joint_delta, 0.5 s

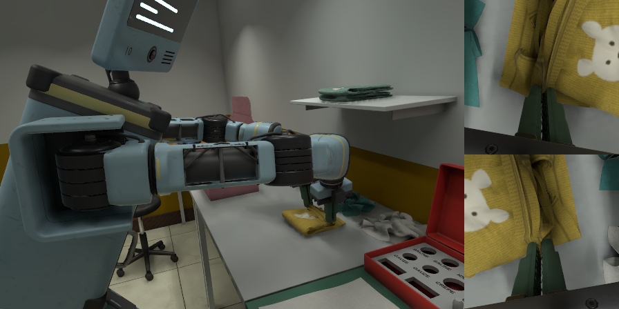R joints 113 6 -104 51 98 -67 -44, 647 -36 39, 8 15 -98, 100 -3 8, 4. L joints 111 15 -98 59 93 -69 -46, 645 89 39, 8 -14 -99, -100 -1 -8, 4. Torso joints 396. Base. Camera 156 -747 466, 26 94 -24, 95 -29 -10

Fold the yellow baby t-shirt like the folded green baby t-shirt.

R494483504458495502477512 L495483506460499503476512 B500500500
